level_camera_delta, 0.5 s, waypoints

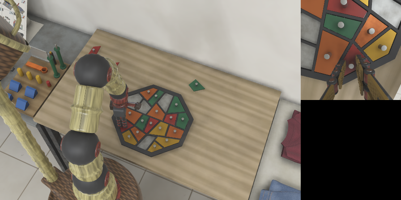R -141 1519 826, 0 100 0, -11 0 -99, 25. Base. Camera 1550, -1 85 53, 100 1 0

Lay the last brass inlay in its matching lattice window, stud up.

R494472503
